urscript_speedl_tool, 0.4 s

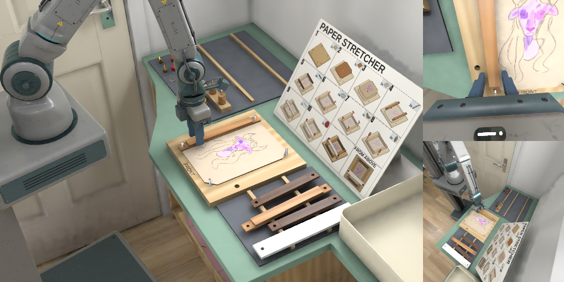R -108 1018 1230, -1 100 0, 45 0 -89, 34. Base. Camera 1065, -4 64 76, 100 7 0

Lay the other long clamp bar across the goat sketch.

speedl(in_tool([-0.005, 0.142, -0.036, 0.00, 0.00, -0.01]), a=5)
rq_move(177)
set_base([0.000, 0.000, 0.000])
